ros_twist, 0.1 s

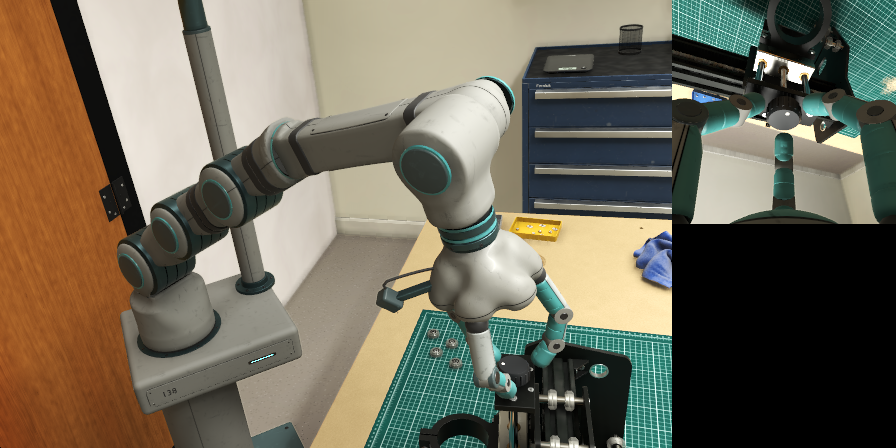R 689 333 352, 6 21 -97, -67 73 12, 45, tips 0 -32 178, 27 17 178, -28 16 178. Camera 1172 -14 858, -84 28 -46, 38 91 -14

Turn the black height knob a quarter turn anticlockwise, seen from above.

twist: {linear: {x: 0.003, y: 0.001, z: 0.005}, angular: {x: 0.00, y: 0.00, z: 0.00}}
gripper: {position: 0.052}
thumb: {thumb_x: 0.000, thumb_y: -0.025, thumb_z: -0.001}
index: {index_x: 0.023, index_y: 0.009, index_z: 0.001}
middle: {middle_x: -0.019, middle_y: 0.010, middle_z: 0.002}
